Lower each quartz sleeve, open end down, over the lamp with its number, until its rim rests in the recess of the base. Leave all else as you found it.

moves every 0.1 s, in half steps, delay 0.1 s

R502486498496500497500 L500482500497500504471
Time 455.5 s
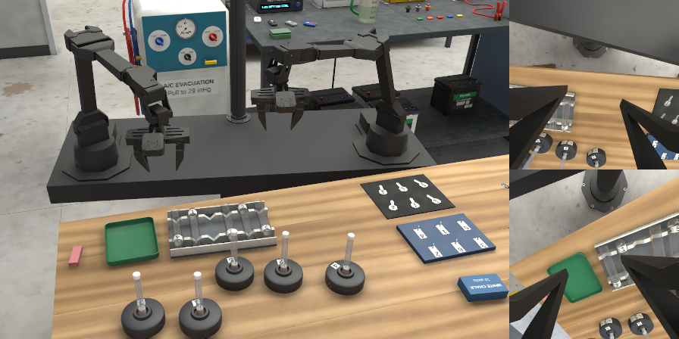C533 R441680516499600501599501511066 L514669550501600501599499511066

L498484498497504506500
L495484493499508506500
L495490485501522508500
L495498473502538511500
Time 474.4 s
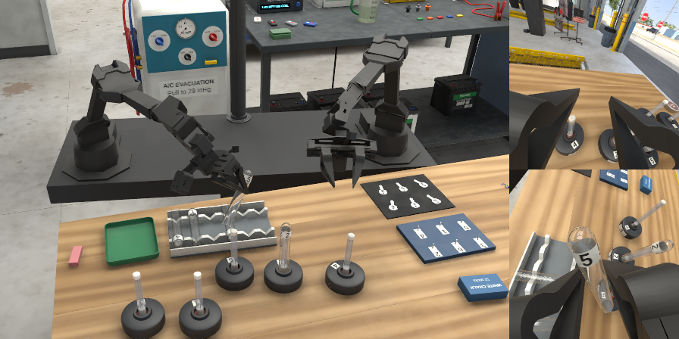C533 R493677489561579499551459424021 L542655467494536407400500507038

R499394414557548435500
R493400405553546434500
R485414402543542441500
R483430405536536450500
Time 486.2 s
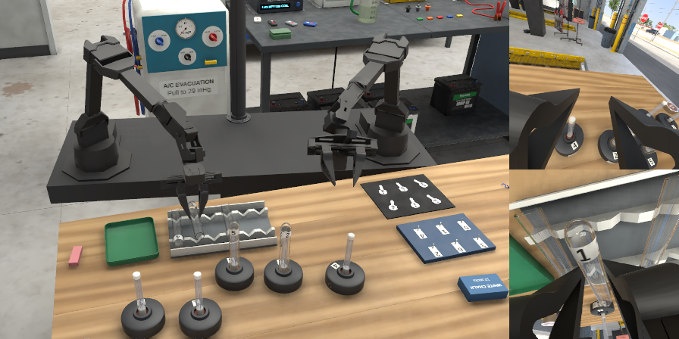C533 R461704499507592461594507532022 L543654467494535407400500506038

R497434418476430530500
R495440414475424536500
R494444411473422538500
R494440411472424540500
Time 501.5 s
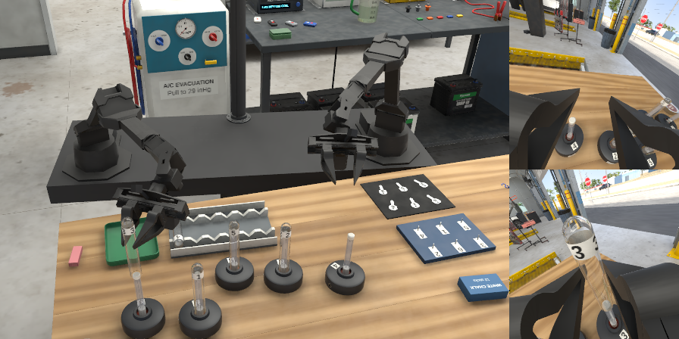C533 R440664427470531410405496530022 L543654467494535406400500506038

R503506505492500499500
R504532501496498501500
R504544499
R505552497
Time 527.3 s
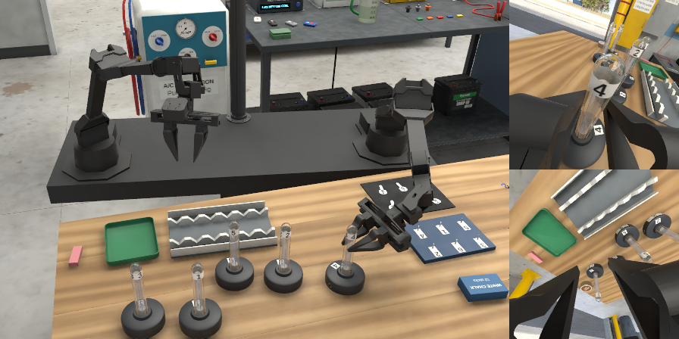C533 R459658493494595468600503491037 L547693459418540460456499590021

hold
L503492496
L503494496498498502516
hold
L503494496
hold
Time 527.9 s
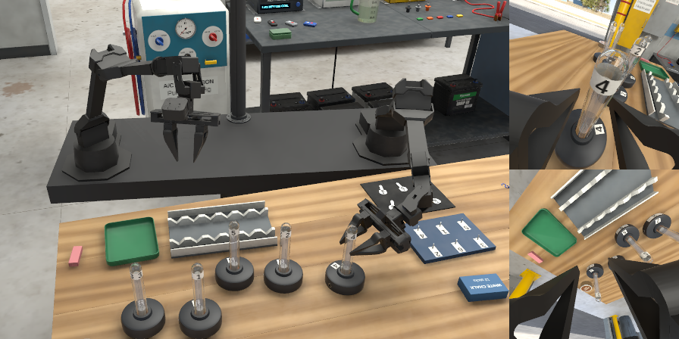C533 R459658493494595468600503491037 L547694459418541460456498590037

L503484496
L502458498494500501500
L504432501491500502500
L515418509
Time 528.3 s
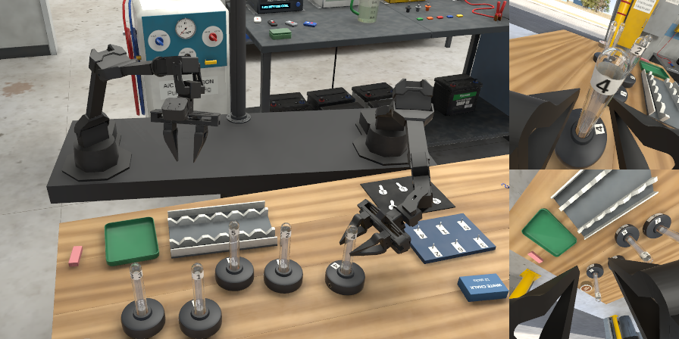C533 R459658493494595468600503491037 L547694459418541460456498590037

L530404514489500502500
L547388521
L559380523491500502500
L561364523491500502500
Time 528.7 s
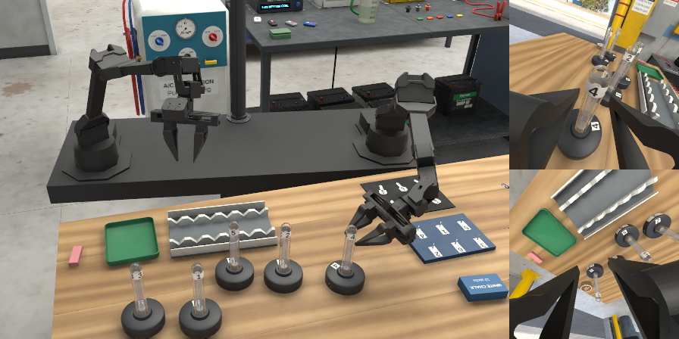C533 R459658493494595468600503491037 L551687462417540461457499590037

L559348523
L554340526
L550336527488500500500
L544344526
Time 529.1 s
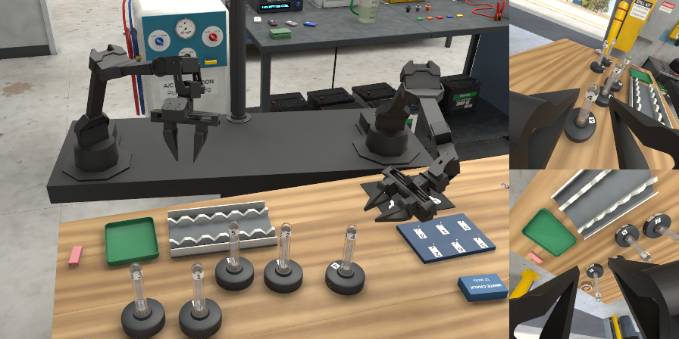C533 R459658493494595468600503491037 L560672465417540461456496590037

L538360525
L527386521
L517410519488498500500
hold
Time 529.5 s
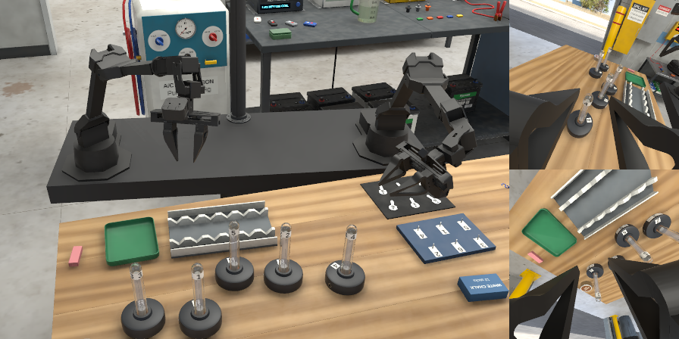C533 R459658493494594468600503491037 L566659467417540461456498590037

hold
L502450511
hold
hold
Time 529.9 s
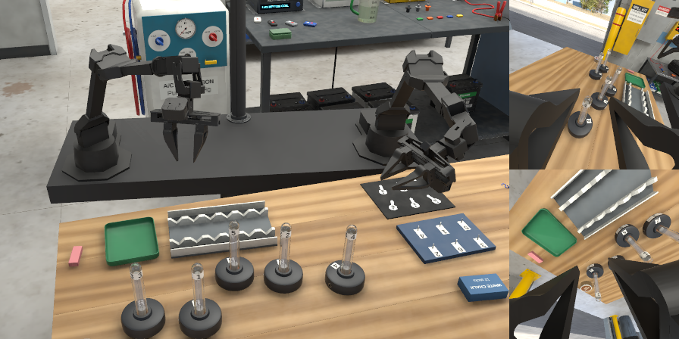C533 R459658493494594468600503491037 L566657468418540460456499590037

hold
hold
hold
hold
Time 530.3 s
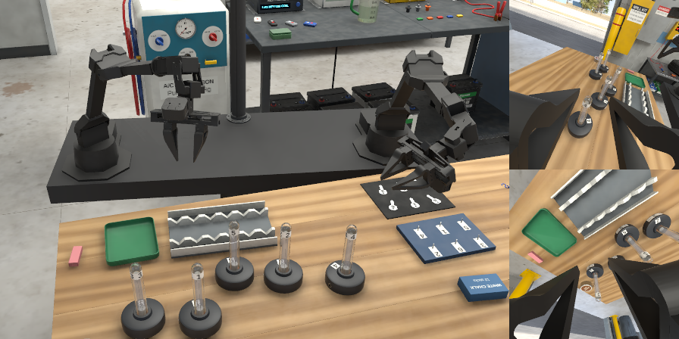C533 R459658493494594468600503491037 L566657468418540460456499590037

hold
hold
hold
hold
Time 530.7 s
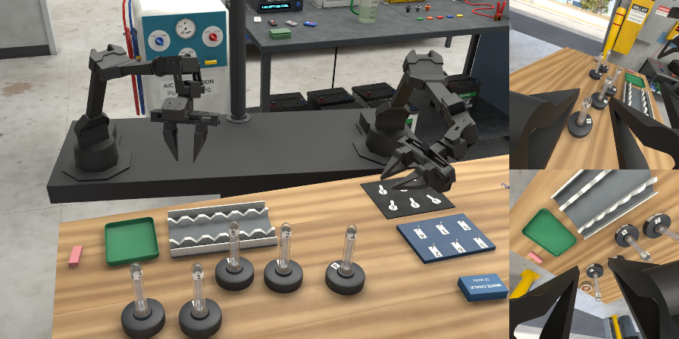C533 R459658493494594468600503491037 L566657468418540460456499590037

done
